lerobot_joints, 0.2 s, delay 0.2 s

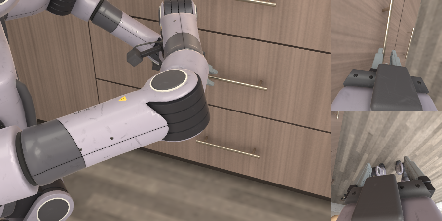R joints 102 11 -98 83 -77 86 -109, 454 -24 307, 0 0 -100, 0 -100 0, 94. L joints 79 29 -115 63 -145 39 -157, 674 285 118, 72 16 -68, -53 -52 -68, 24. Torso joints 86. Camera 111 -859 1007, 27 73 -62, 93 -37 -3
{"right_j1.pos": 102.1, "right_j2.pos": 11.1, "right_j3.pos": -98.0, "right_j4.pos": 82.9, "right_j5.pos": -77.5, "right_j6.pos": 86.0, "right_j7.pos": -109.4, "right_grip.pos": 100, "left_j1.pos": 78.5, "left_j2.pos": 28.7, "left_j3.pos": -115.0, "left_j4.pos": 63.0, "left_j5.pos": -144.9, "left_j6.pos": 38.8, "left_j7.pos": -157.1, "left_grip.pos": 26, "t1.pos": 85.5}

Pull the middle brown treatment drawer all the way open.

{"right_j1.pos": 102.2, "right_j2.pos": 11.1, "right_j3.pos": -98.0, "right_j4.pos": 82.9, "right_j5.pos": -77.4, "right_j6.pos": 86.1, "right_j7.pos": -109.4, "right_grip.pos": 100, "left_j1.pos": 75.7, "left_j2.pos": 20.0, "left_j3.pos": -120.0, "left_j4.pos": 42.9, "left_j5.pos": -133.1, "left_j6.pos": 27.8, "left_j7.pos": -165.2, "left_grip.pos": 26, "t1.pos": 84.5}
